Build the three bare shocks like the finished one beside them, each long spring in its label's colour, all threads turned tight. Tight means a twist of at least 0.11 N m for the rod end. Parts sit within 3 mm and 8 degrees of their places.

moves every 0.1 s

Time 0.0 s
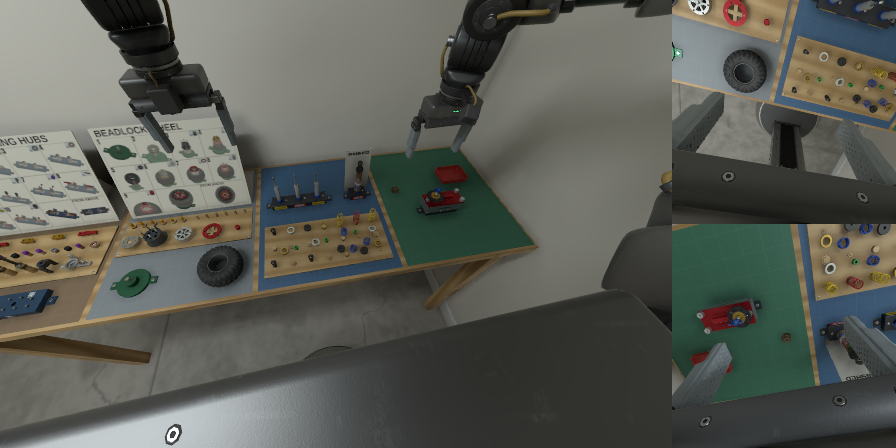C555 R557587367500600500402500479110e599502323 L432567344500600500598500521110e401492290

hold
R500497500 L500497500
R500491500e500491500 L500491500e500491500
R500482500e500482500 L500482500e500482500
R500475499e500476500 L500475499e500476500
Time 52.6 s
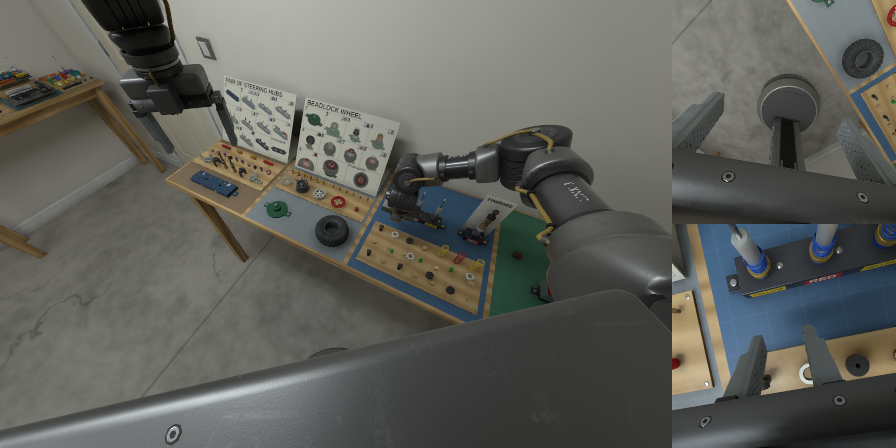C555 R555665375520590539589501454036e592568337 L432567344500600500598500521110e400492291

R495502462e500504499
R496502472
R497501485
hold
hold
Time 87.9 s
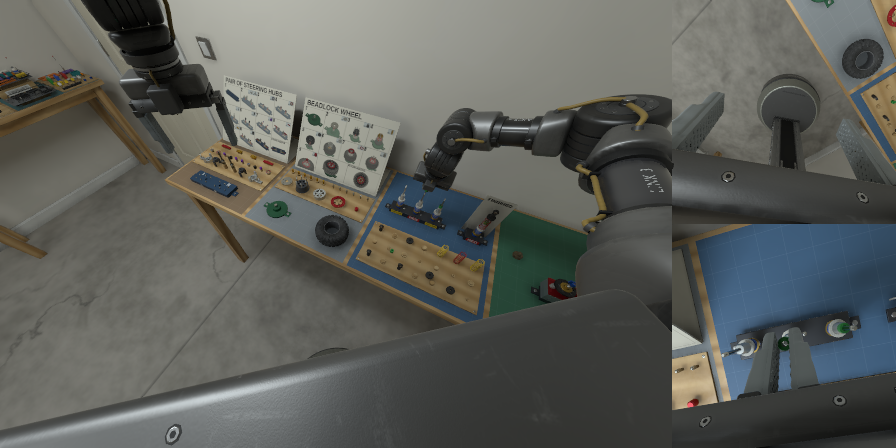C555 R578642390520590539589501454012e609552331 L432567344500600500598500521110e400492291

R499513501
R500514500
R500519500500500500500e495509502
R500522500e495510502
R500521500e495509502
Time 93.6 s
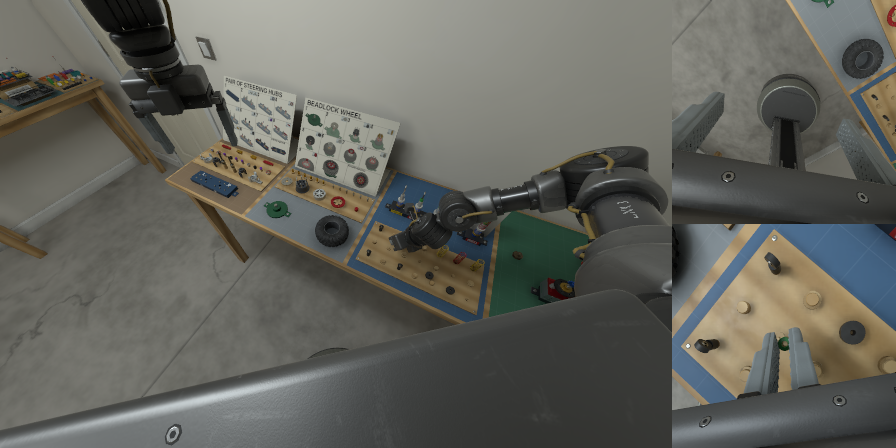C555 R549667353482590540591501541012e616568324 L432567344500600500598500521110e400492291

R509478530500520499500e486483514
R509478531500521499500e482481516
R509479530500520499500
R509478529500520500500
R510478529500520500500
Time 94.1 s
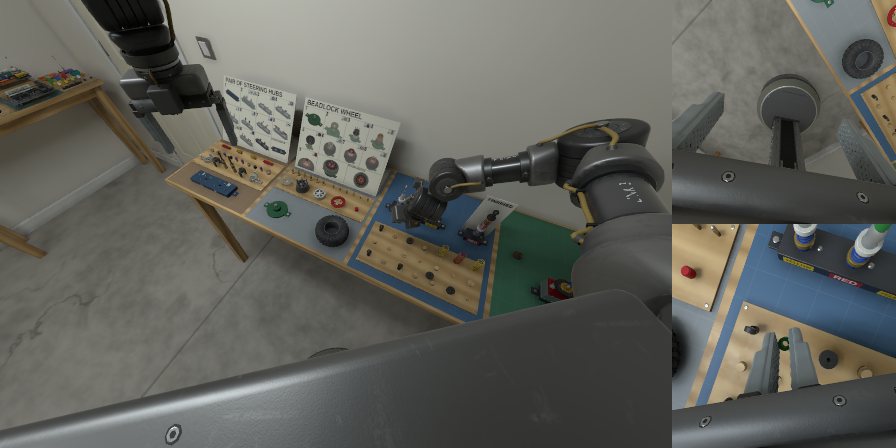C555 R554657367496590544600500510012e609560330 L432567344500600500598500521110e401492290

R510478529500520500500
R509479529500520499500
R509478530500521499500
R509480529500520500500
R509482530500519500500
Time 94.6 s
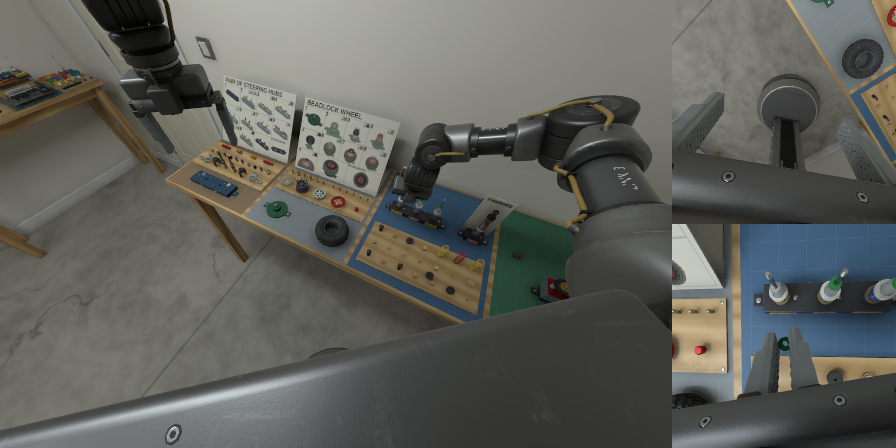C555 R559645383513590542595501470012e601553335 L432567344500600500598500521110e401492290

R510487532500517500500
R509492531500512500500
R508497527500506499500
R505500518
R502501508
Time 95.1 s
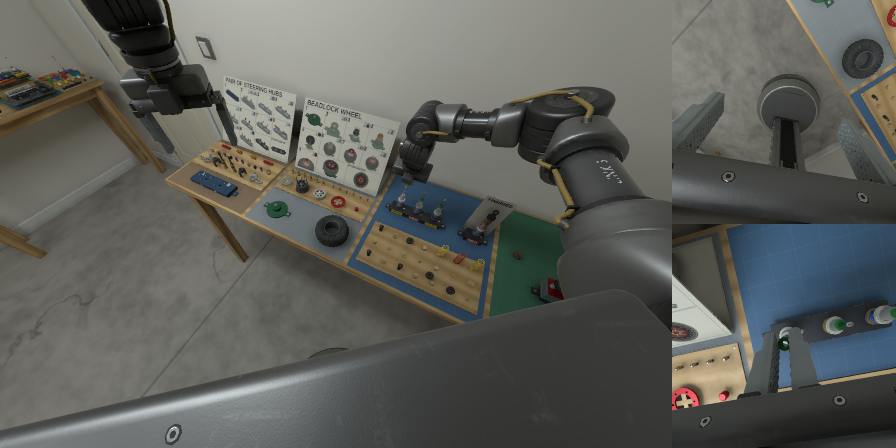C555 R563641397520590538588500453012e593552339 L432567344500600500598500521110e400492290

hold
hold
hold
hold
R499503501
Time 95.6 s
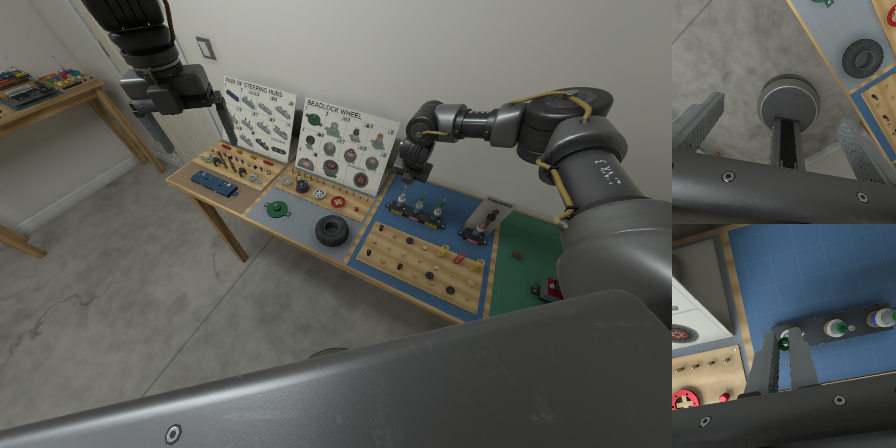C555 R563641398520590538589500454012e593553339 L432567344500600500598500521110e400492291

R498508501
R498512501
R499515500e497505501
R500519500
R500522500
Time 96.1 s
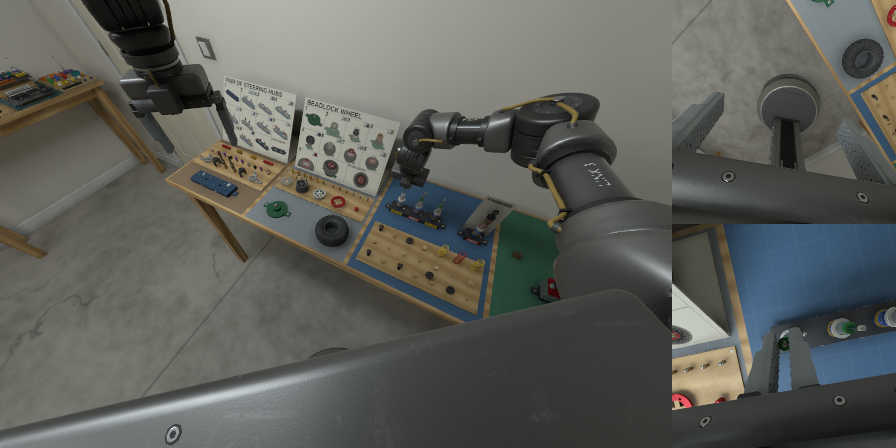C555 R562647398520590538589500454012e591556339 L432567344500600500598500521110e400492291

R499521500
R499517500
R499509500
hold
hold
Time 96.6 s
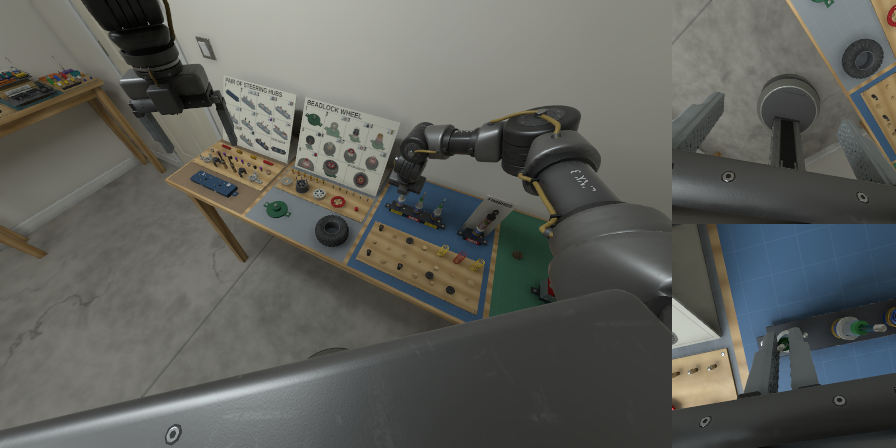C555 R562655398521590538589500454012e589560339 L432567344500600500598500521110e400492291

R500500500500500501521
hold
hold
hold
R499499497
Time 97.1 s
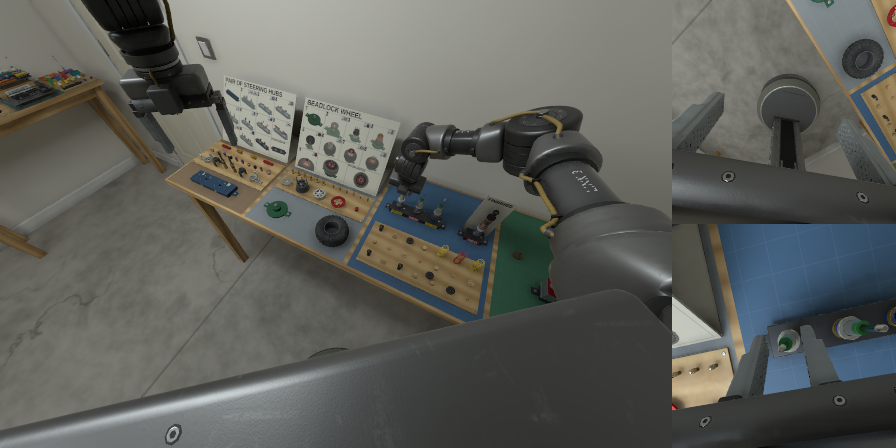C555 R562655398520590538589500454033e590560339 L432567344500600500598500521110e400492291

R494496484
R491493469
R502495459
R518499455
R532502456
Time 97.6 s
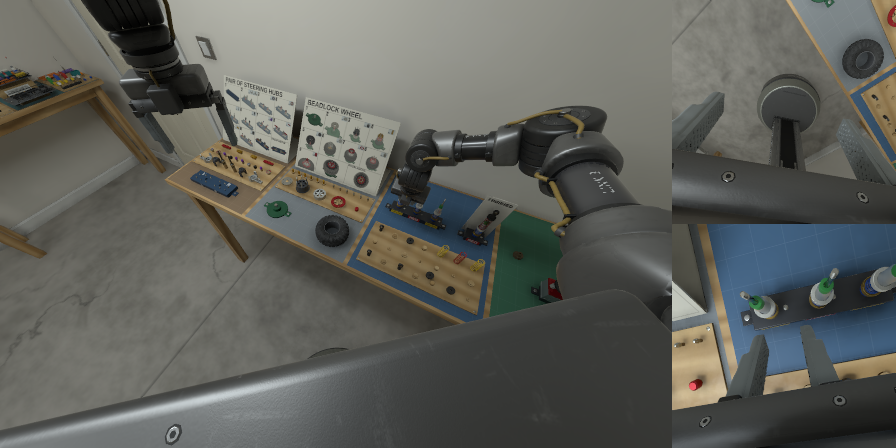C555 R564653383520590539589501454033e599559336 L432567344500600500598500521110e401492291

R539504458e541497479
R541505461
R540505461
R538504461
R539504461
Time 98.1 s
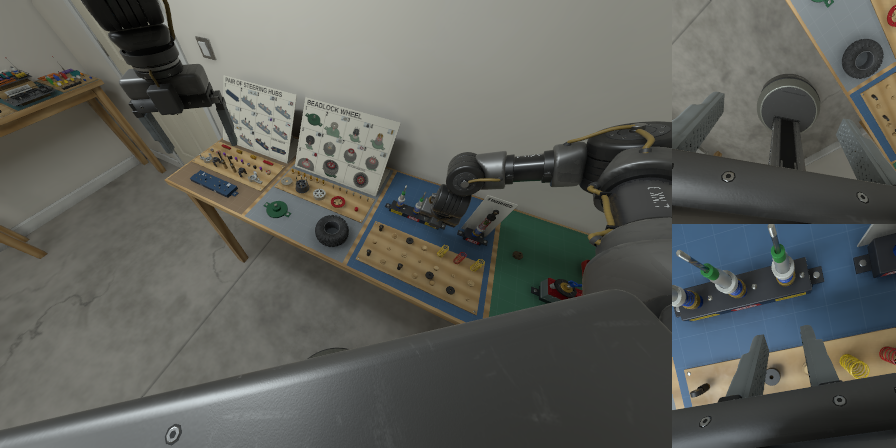C555 R583655363520590539589501454033e620559323 L432567344500600500598500521110e400492290

R540504461
R540505461
R539504462
R539504462
R538504463
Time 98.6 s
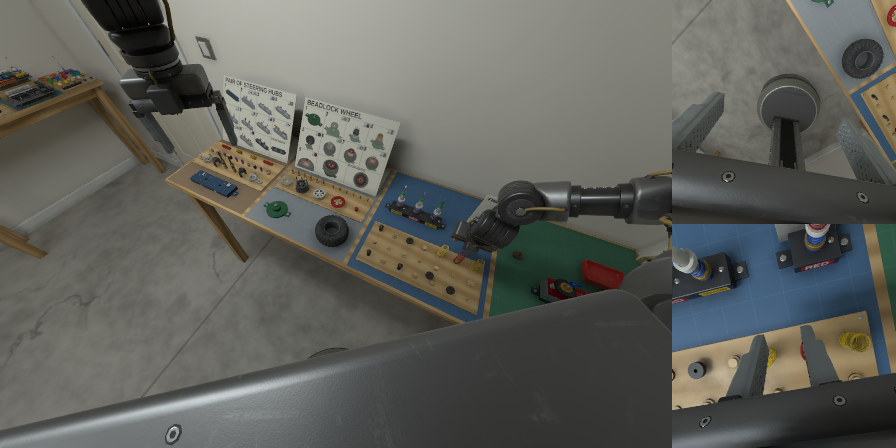C555 R604657343520590538589500454033e640558301 L432567344500600500598500521110e400492290

R534503466
R528502472
R520502479
R510502489
hold
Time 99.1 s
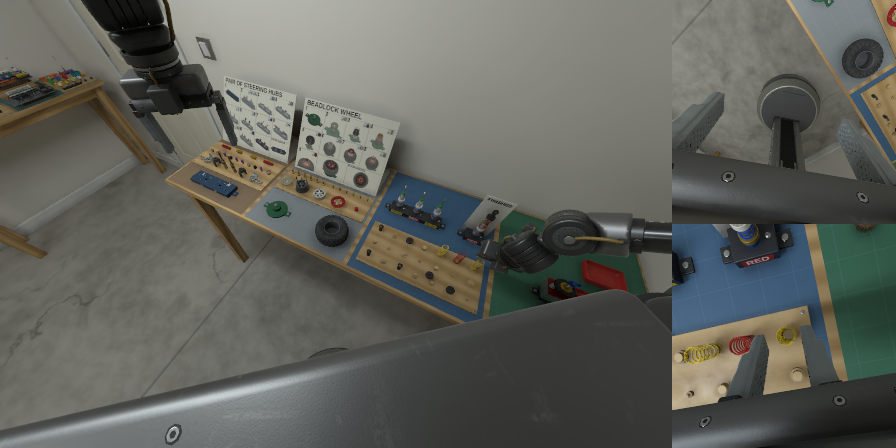C555 R617659331520590538589500454033e650556282 L432567344500600500598500521110e400492291

R500500501
hold
R500502500
R499513501
R499524502
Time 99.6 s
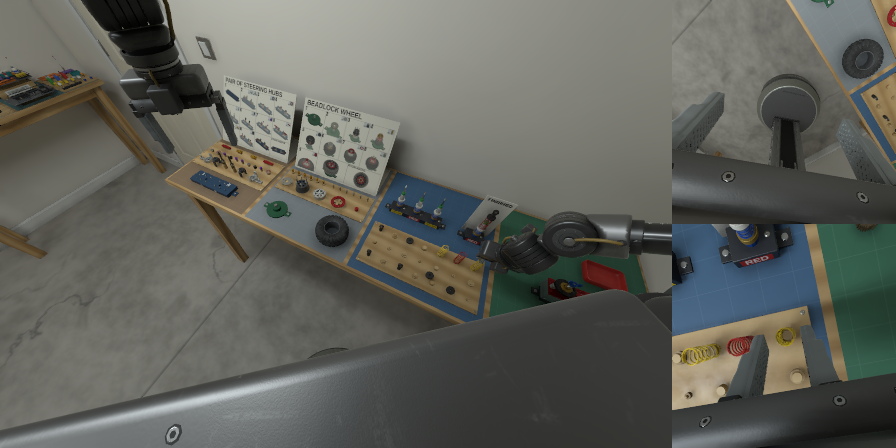C555 R617661331520590538589500454033e650557283 L432567344500600500598500521110e400492291

R499527502e492509517
R499522501e494508512
R499512501
hold
hold
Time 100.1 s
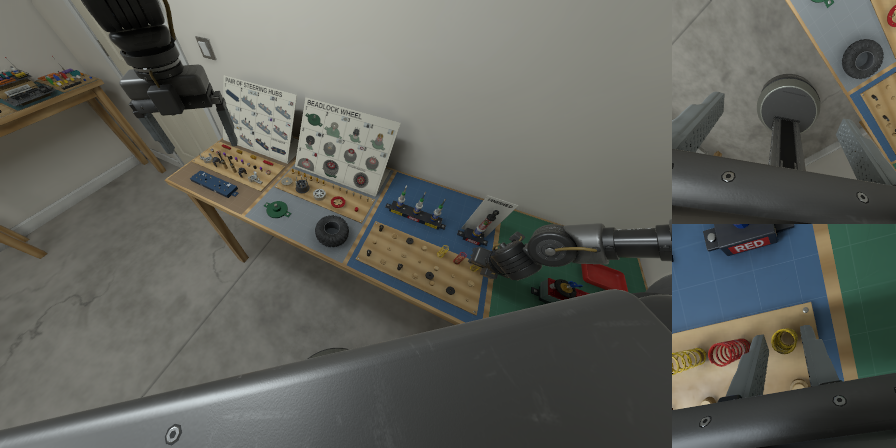C555 R616670331520590538589500454033e647561288 L432567344500600500598500521110e400492290

hold
R500499500500500500482
R500500500
hold
hold
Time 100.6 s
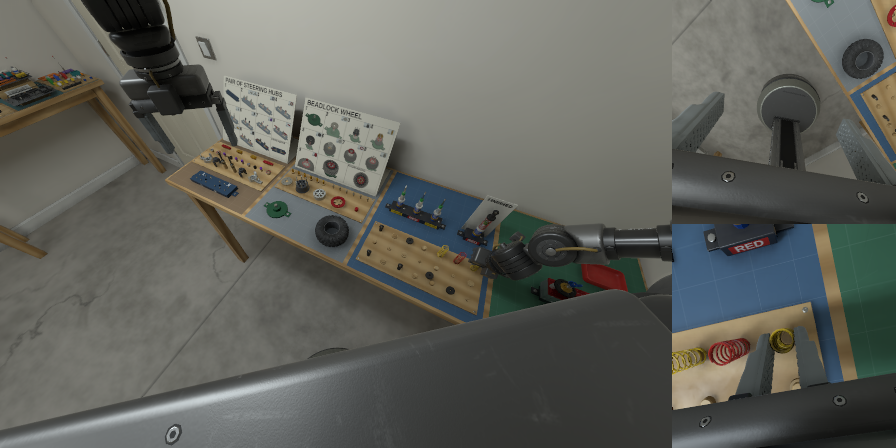C555 R617670331520590538589500454021e647561288 L432567344500600500598500521110e400492291

R499497500
R498484505
R494470513500500500490
R488464526
R483466536
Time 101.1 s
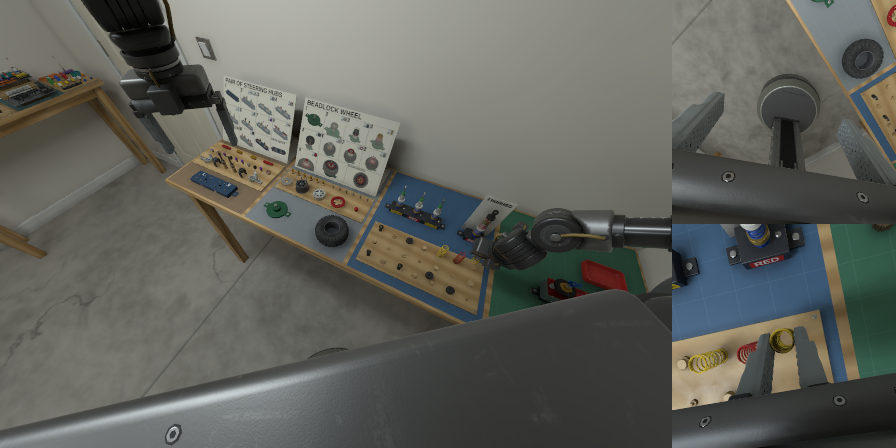C555 R615662335519590538589501454021e647558288 L432567344500600500598500521110e400492291

R481468543
R481469544
R481469544e479487536
R481469543e479485535
R480468542
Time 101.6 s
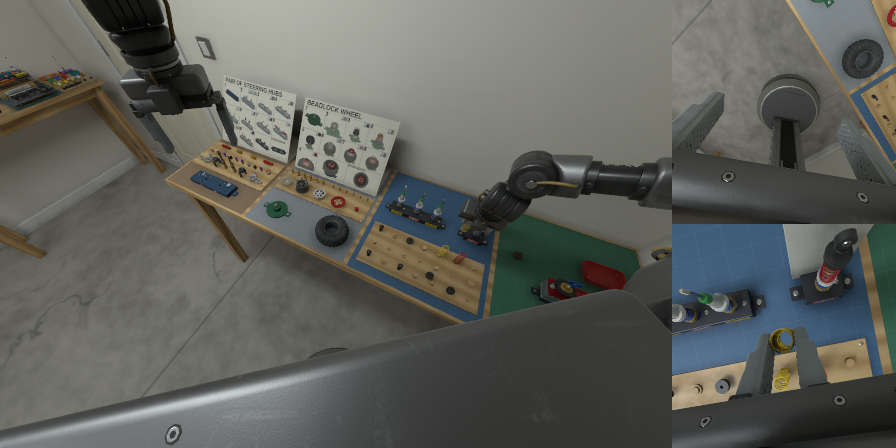C555 R605646356519590538589500454021e638552304 L432567344500600500598500521110e400492290

R480470542
R481478541
R482485540
R485494532
R490498523
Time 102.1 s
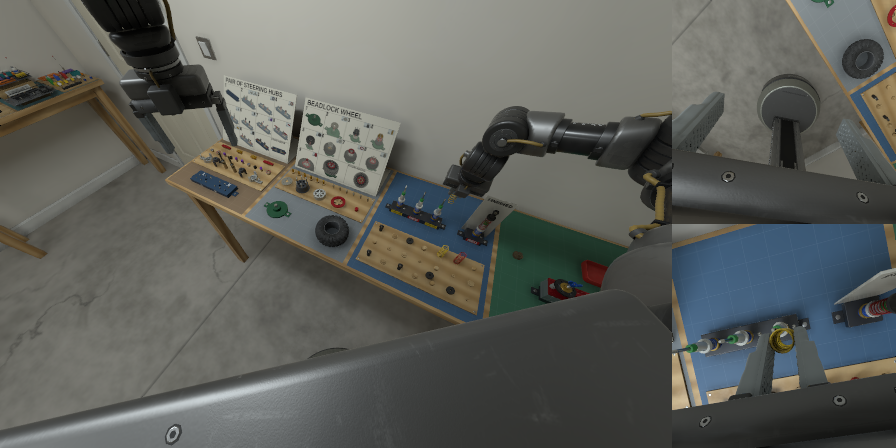C555 R595634378520590538589500454021e627549318 L432567344500600500598500521110e401492290

R495501511501500500500
hold
R500500499
hold
R500502500
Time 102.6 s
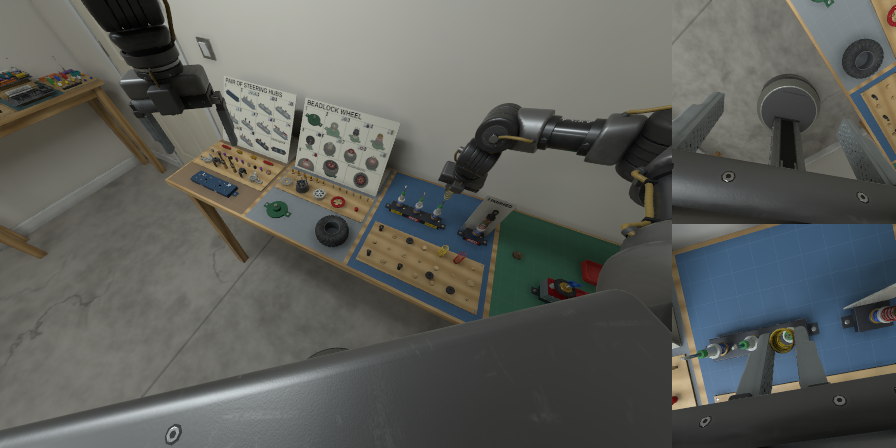C555 R593634381520590539589500454021e624549320 L432567344500600500598500521110e400492291

R499512501
R498523501
R499528500
R500528500
R500526500e496510503
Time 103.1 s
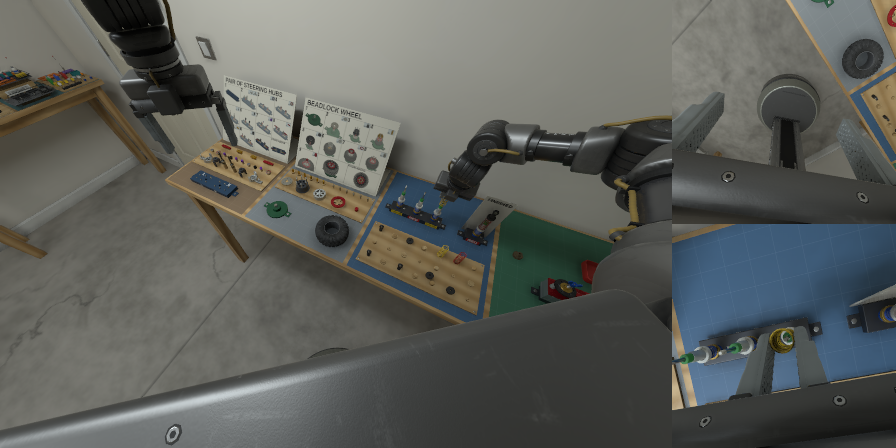C555 R593645381520590539589500454021e623555321 L432567344500600500598500521110e400492291

R500523500
R499518500
R499515499
R500509499
hold
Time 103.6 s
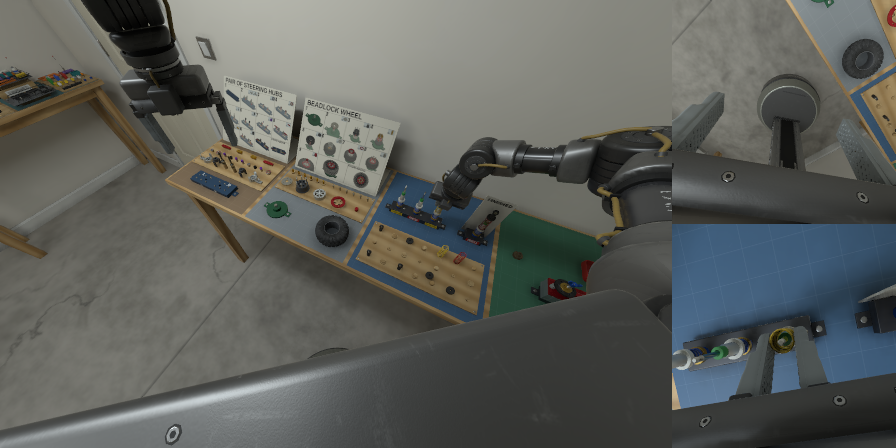C555 R593654381520590539589500454021e621559322 L432567344500600500598500521110e400492291

hold
hold
R500501500500500500511
hold
hold
hold
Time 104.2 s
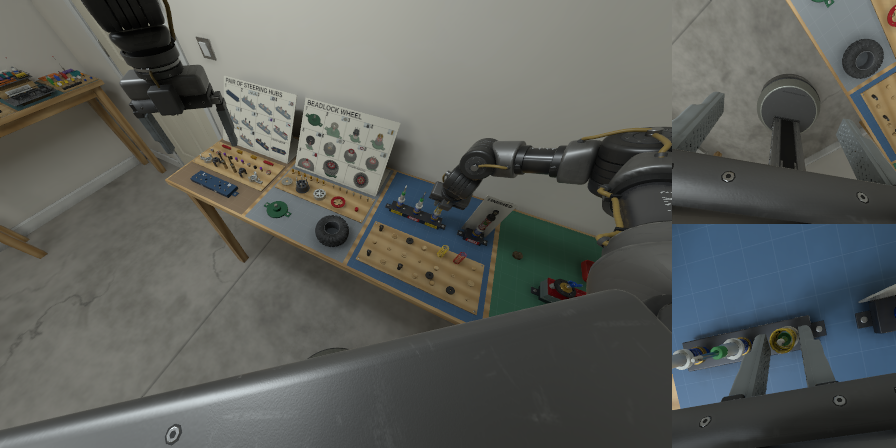C555 R593654381520590539589501454029e621559322 L432567344500600500598500521110e400492291

hold
R500499500
R497498494
R491495479
R490495463
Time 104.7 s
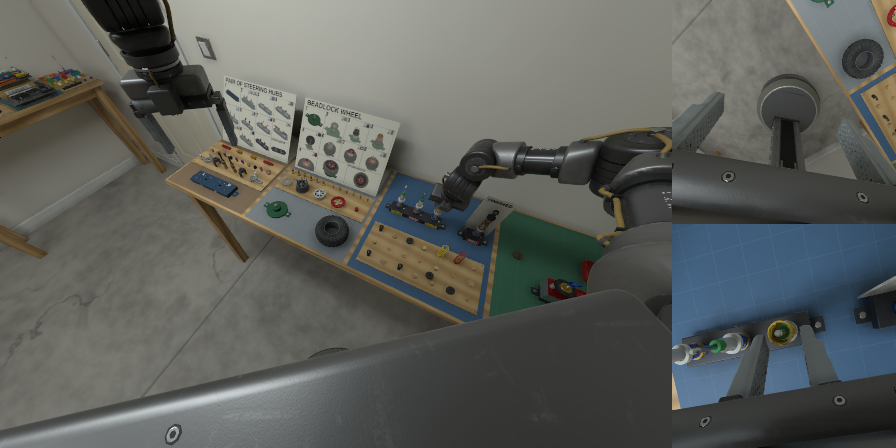C555 R592654380520590539589501454032e622559322 L432567344500600500598500521110e400492291

R499498452
R511504447
R519508448e525500473
R522511450
R522511453
